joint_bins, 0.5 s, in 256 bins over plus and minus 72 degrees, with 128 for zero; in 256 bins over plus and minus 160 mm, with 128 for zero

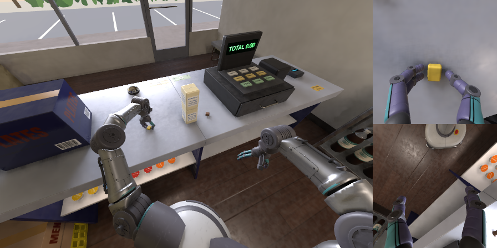R joints 152 20 37 93 -32 -76 -53, 330 -130 99, 0 0 -100, 0 100 0, 83, tips 0 -50 96, 8 49 97, -8 49 97. L joints 137 46 19 65 133 77 -94, 372 391 12, -1 0 -100, 3 -100 0, 31, tips 0 21 96, 8 -21 97, -8 -21 97. Torso joints 187. Camera 51 30 562, 59 25 -77, 39 -92 0

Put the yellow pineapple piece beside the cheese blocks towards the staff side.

128 128 128 128 128 128 128 255 128 128 128 128 128 128 128 128 128 128 128 128 129 128 127 128 52 128 122 128 128 135 128 128 136 128 128
